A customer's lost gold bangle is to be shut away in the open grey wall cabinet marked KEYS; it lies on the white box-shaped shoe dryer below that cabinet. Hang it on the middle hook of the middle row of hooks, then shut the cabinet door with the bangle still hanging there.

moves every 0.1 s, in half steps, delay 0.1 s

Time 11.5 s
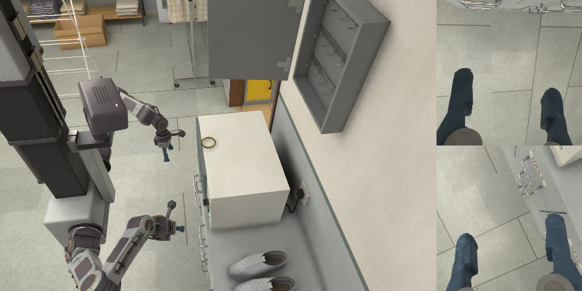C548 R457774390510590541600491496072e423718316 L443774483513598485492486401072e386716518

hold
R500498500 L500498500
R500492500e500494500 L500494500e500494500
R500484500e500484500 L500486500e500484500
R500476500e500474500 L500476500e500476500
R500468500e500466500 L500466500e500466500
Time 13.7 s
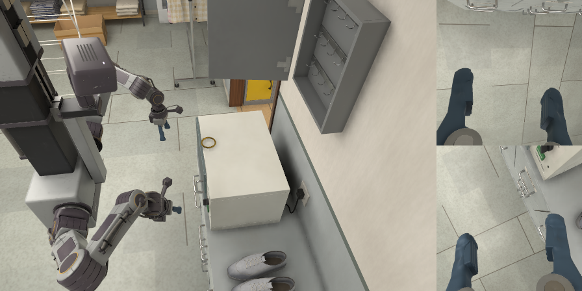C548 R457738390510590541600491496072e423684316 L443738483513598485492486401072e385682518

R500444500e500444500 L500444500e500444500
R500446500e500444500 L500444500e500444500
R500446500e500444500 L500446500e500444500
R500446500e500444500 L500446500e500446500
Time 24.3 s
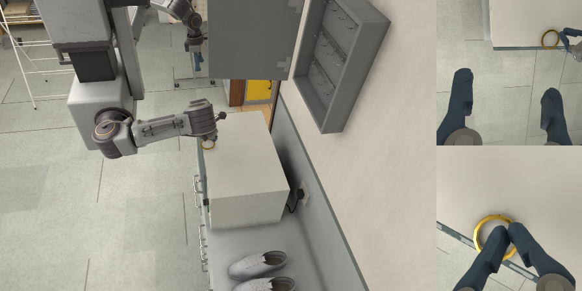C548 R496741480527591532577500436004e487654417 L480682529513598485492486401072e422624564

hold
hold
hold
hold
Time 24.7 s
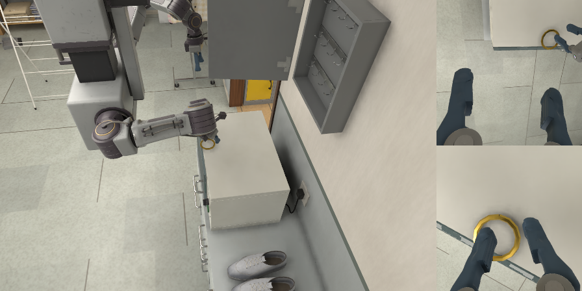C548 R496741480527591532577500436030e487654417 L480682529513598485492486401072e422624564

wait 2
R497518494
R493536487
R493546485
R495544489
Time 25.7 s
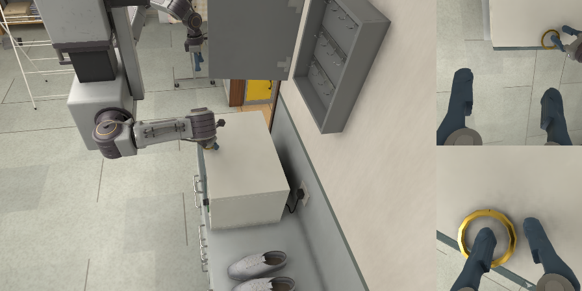C548 R495750478527591532577500436030e488660417 L480682529513598485492486401072e422624564

R500506500498500502500
R500506500498500502490
R500506500498500502490
R500506500500500500490
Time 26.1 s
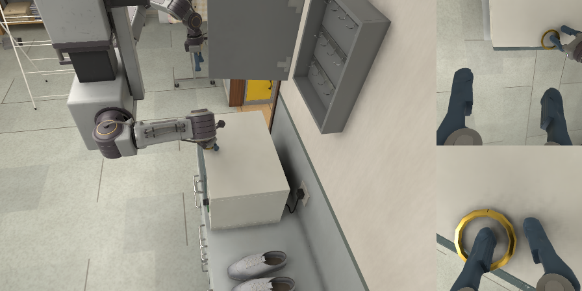C548 R495751478526591532577500436030e488661418 L480682529513598485492486401072e422624564

R500506500500500500473
R500506500
hold
hold
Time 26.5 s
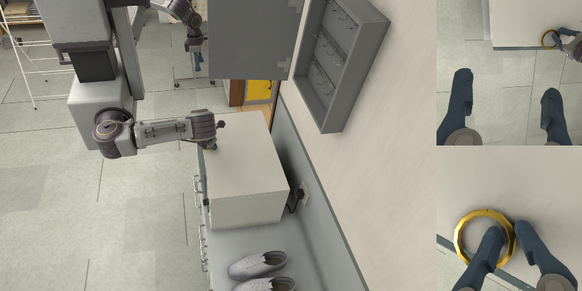C548 R495752478526591532577500436007e488661418 L480683529513598485492486401072e422624564

hold
hold
hold
R500500500
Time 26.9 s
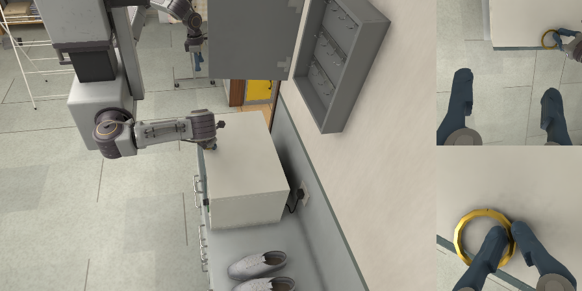C548 R495752478526591532577500436006e488661418 L480682529513598485492486401072e422624564

R500488500
R500472500
R500454500
R500444500
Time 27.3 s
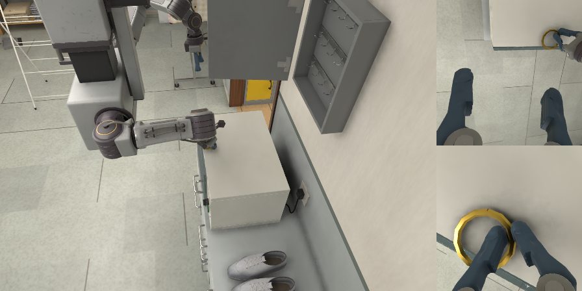C548 R495749478526591532577500436006e488659417 L480682529513598485492486401072e422624564

R500444500
R500452500
R500468500
hold
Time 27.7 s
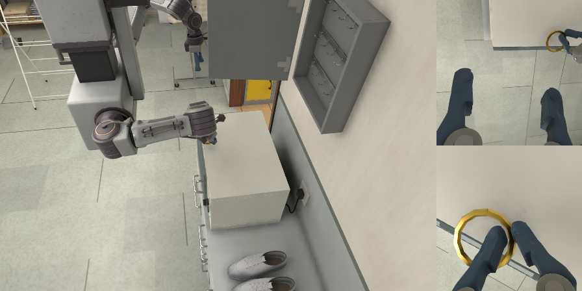C548 R495741478526591532577500436006e488653416 L480682529513598485492486401072e422624564

hold
hold
hold
R514478497507504495500
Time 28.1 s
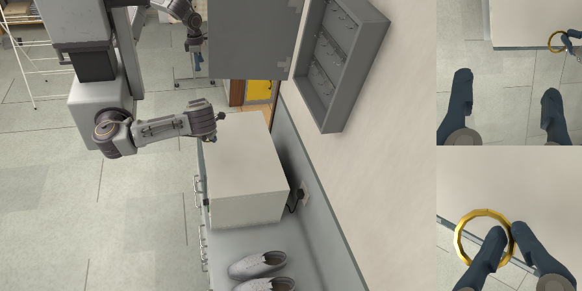C548 R495740478526591532577500436006e488652415 L480682529513598485492486401072e422624564

R531456491511510487500
R550428485520518480500
R562412480525524474500
R568400479529526471500
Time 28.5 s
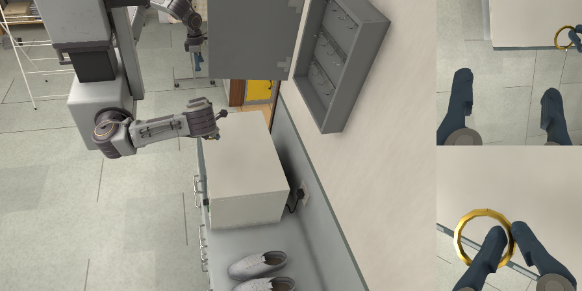C548 R501731476536585537572499431006e487648409 L480682529513598485492486401072e422624564

R573394477529528469500
R573392475529528467500
R575390475529530467500
R575390473531530467500
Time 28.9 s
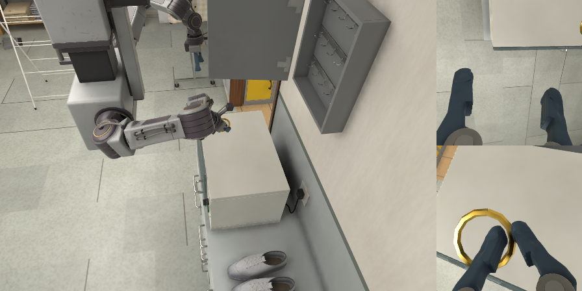C548 R511716473553573542562500422006e486642402 L480682529513598485492486401072e422624564

R575390473531528467500
R575390473531528467500
R573390473529528467500
R573388473529530467500
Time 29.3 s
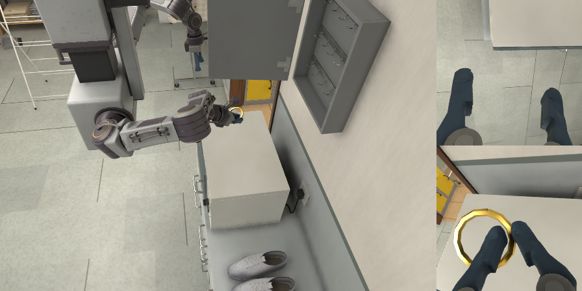C548 R524697468573553543548505412006e483636394 L480682529513598485492486401072e422624564

R573388473529530469500
R573388473531530467500e492494477
R571390473531528467500e501518470
R571390471531528467500e507532471
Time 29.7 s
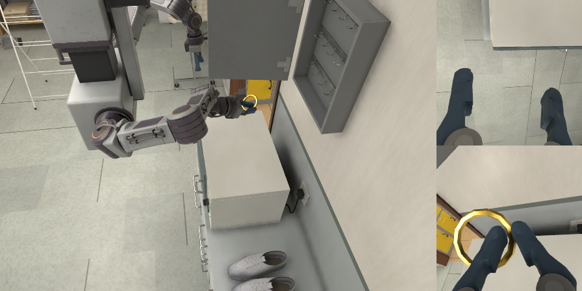C548 R536679464587532537535513407006e482635390 L480682529513598485492486401072e422624564

R571390469531528467500e509534475
R571388469531530467500e510536483
R570390467529530467500e509526493
R570392467529530469500
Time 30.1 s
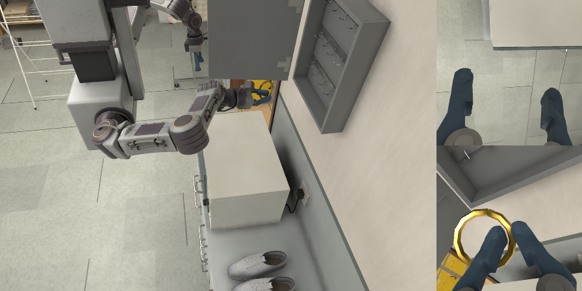C548 R547661460596511527524523406006e483640387 L480682529513598485492486401072e422624564

R570390467529528467500
R567390468531528467500
R567388470531528467500
R565390468529528467500e504488537
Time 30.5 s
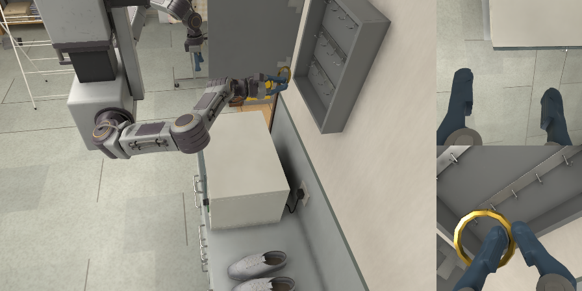C548 R557646455599493514515534407006e483639388 L480682529513598485492486401072e422624564

R563394470529528467500
R555408473525524472500
R542426480520520476500
R525452486
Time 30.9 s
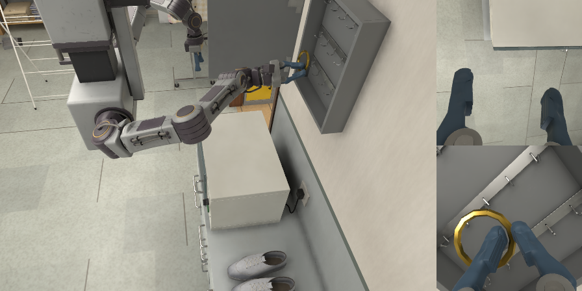C548 R568629450597475495508547412006e484637396 L480682529513598485492486401072e422624564

hold
R504490498502502496500
hold
hold
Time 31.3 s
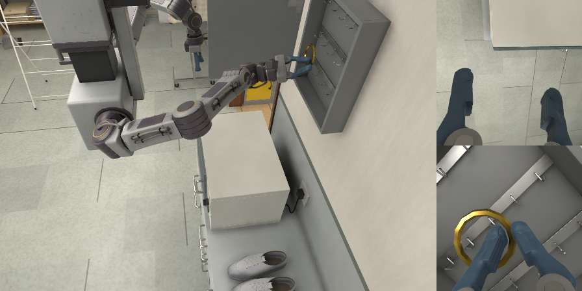C548 R569626450596472492507549413006e484637398 L480682529513598485492486401072e422624564

hold
R524506504
R548510507502500498500
R561514510
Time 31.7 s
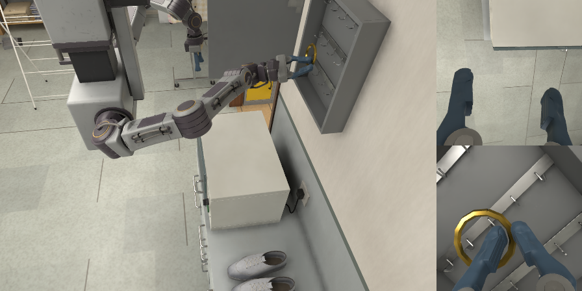C548 R572626450596472492507550413006e484637401 L480682529513598485492486401072e422624564

R561512510
R555510509500500498500
R549510509
R535514507
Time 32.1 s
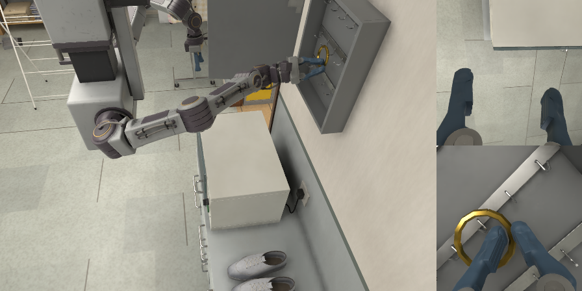C548 R582628451595471491507550414006e486641410 L480682529513598485492486401072e422624564

R524518504500500498500
R512520503500500496500
R506520501
R504516500
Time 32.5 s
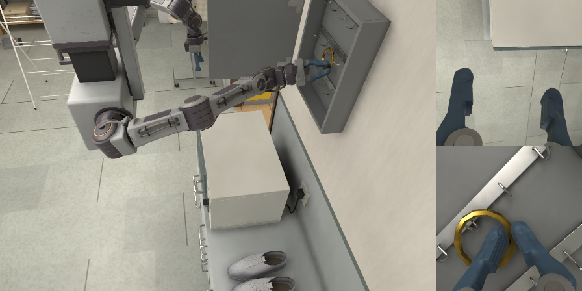C548 R584631452595469491508550414006e486644413 L480682529513598485492486401072e422624564

hold
hold
hold
R500500500500500500518
hold
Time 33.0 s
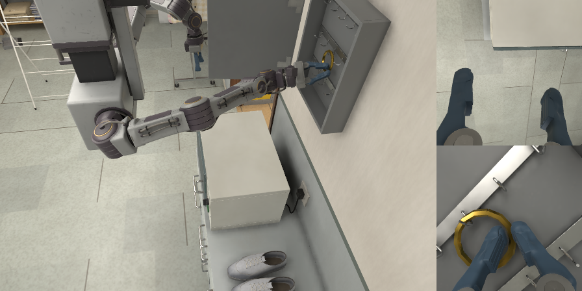C548 R585632452595469491508550414006e486645413 L480682529513598485492486401072e422624564

hold
R500500500
hold
hold
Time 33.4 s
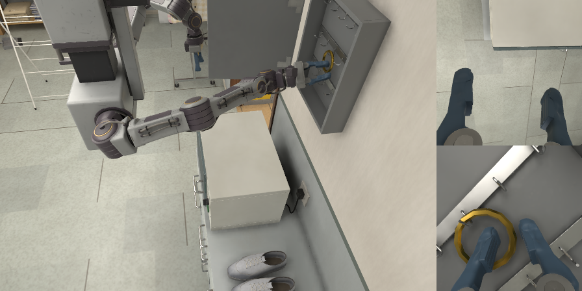C548 R585632452595469491508550414024e486645413 L480682529513598485492486401072e422624564

R498500500 L502498498500500498460
R484500498 L509494493497502492460
R466500495 L519490486494506483460
R447500491 L535482475491512471460
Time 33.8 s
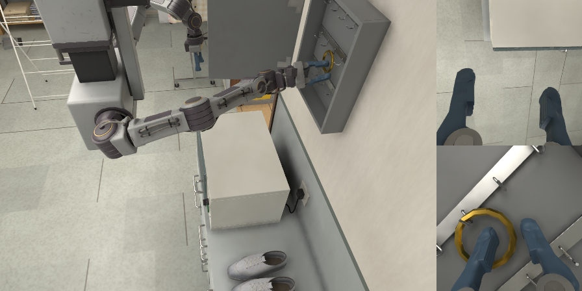C548 R584632452595469491508550414024e486644411 L480682529515598484491485401061e422625565

R431500487500498500540 L549476467488516459460
R414500478500498500540e484460416 L560468458485518448460
R399500464500496498540 L567464452481520444461
R402502438500490496540 L569460450480520440500
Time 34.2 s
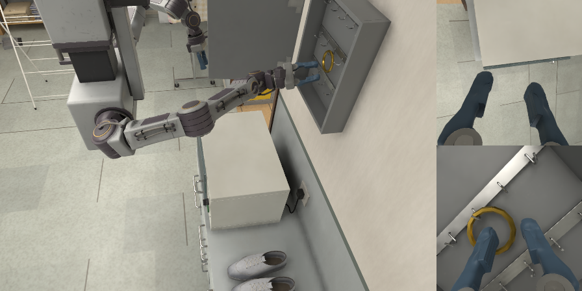C548 R574632450595469492509550414027e486640402 L487679524531592477481483403030e420627567

R412504415501484494538e450456377 L569458449480522438500
R426508396501480492500 L569458449480522438500
R435514385503476492500 L569458449480522438500
R442516378505476494500e412422431 L569456450478522438500
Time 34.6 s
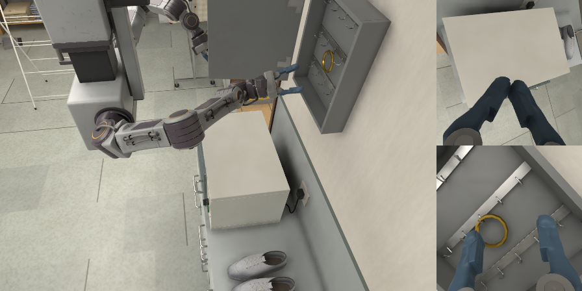C548 R558633437594465500519549415065e475629380 L499672515557573462462482409000e420633570

R444516372505476494500e420432454 L567456450478522438500
R447514368505476494500 L567456450478522436500
R446510372505478492500 L565456452478520438500
R449504384503480492500 L561460456480518440500
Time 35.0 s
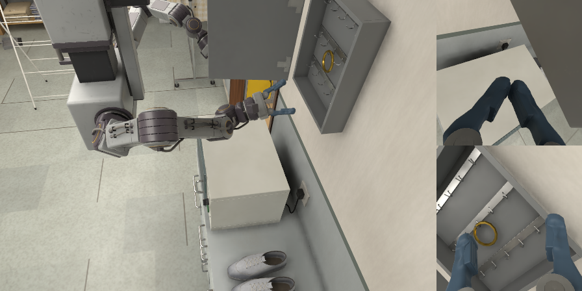C548 R550636418592463513532550420072e464620373 L510666507571546447446488417000e423639572

R457500405503484492500 L554462461481516446500
R472500437 L543470468484514456500
R485498464501494494500 L532478477489510467500
R493500485 L519486486492506477500
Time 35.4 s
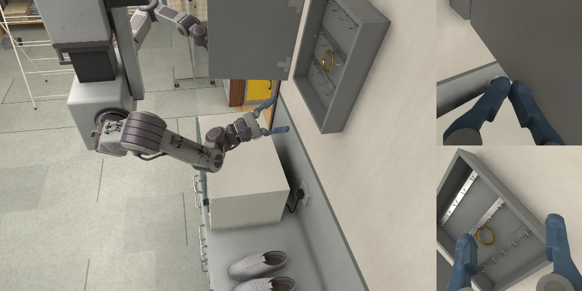C548 R543637404590461520539551423072e460621367 L518660501575521437437497423000e429642572

hold
L504496498499502494500
hold
hold
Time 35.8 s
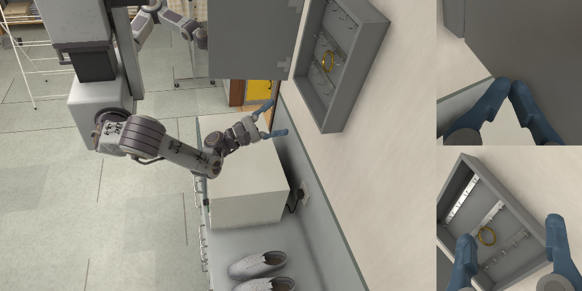C548 R543636403589459521541550424072e460621367 L520659500575514436435500424000e430643571

hold
L500502480
L502502460500498500500
L504502436500494500500
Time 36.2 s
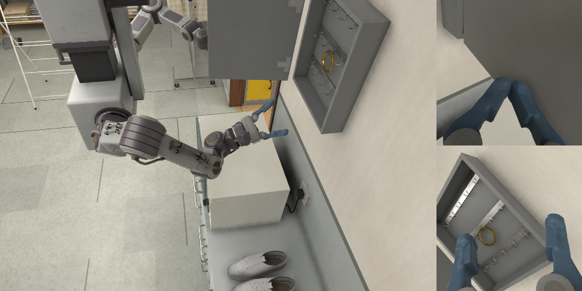C548 R543637403589459521541550424072e460622367 L520659498575514435435500424000e431642570

L510500423498492500500
L517500407498488500500
L526500396500486500500
L537500391500484500500
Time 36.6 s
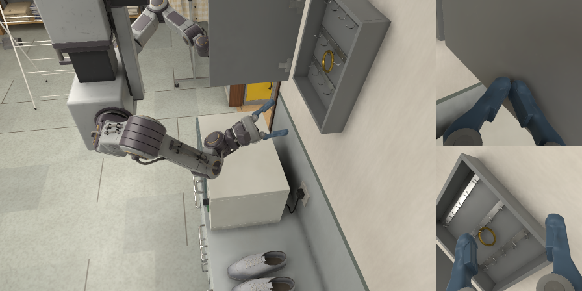C548 R543637403589459521541550424072e460622367 L523659484579514440439500421000e441638563

L549500390500482500500
L560500395500482500500
L572500403500482500500
L583500412500480500500
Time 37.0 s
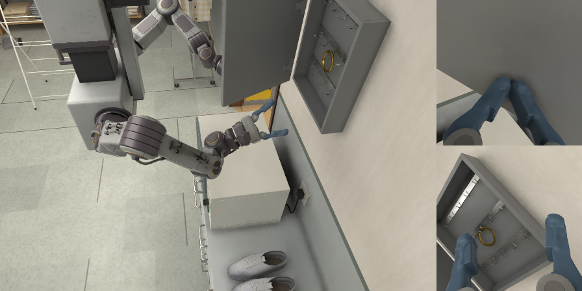C548 R543636403589459521541550424072e460622367 L532659468584514447447500415000e455633547

L592500421500480500500
L601500434500480500500
L606498446498480500500
L598498463498482500500
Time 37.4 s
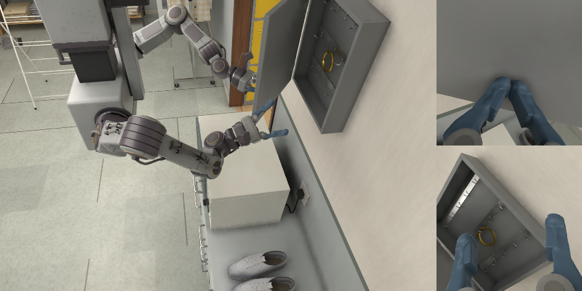C548 R543636403589459521541550424072e460622367 L548659456589514456456500410000e464635529

L587500476500484500500
L572500487500486500500
L561500494500488500500
L550500499500490500500
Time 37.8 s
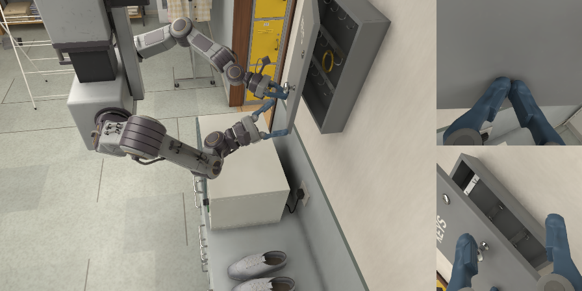C548 R543636403589459521541550424072e460622367 L561659453592514463463500407000e468640516

L544500502
L538500504500494500500
L534498505500494500500
L524500504
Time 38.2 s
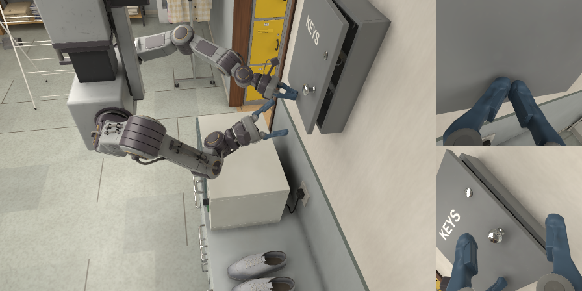C548 R543636403589459521541550424072e460622367 L566659453593514466465499406000e469643512

hold
L506500503
hold
hold
hold
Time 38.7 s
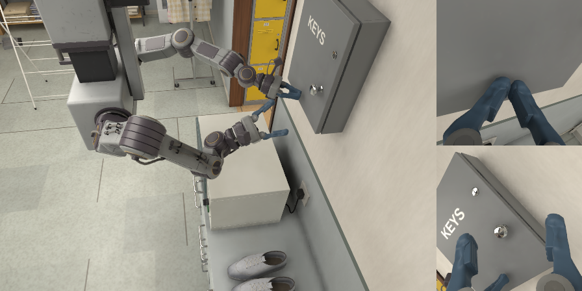C548 R543636403589459521541550424072e460622367 L569659454593514467467500406000e469644509

L481496508500500500540
L456494516500500500540
L425488527500500500540
L402484535500500500540
L387480541500500500540
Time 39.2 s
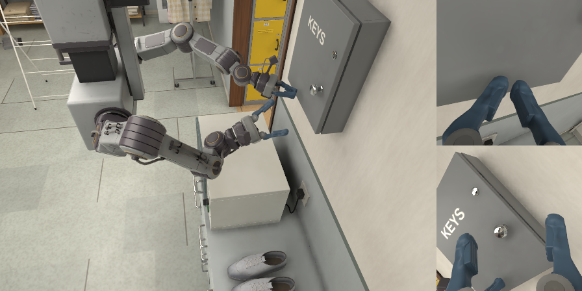C548 R543636403589459521541550424072e460622367 L563658455593514467467500406007e468641515

L383480543500500500540
L394482538500500498540
L413486530500500498539
L444490519
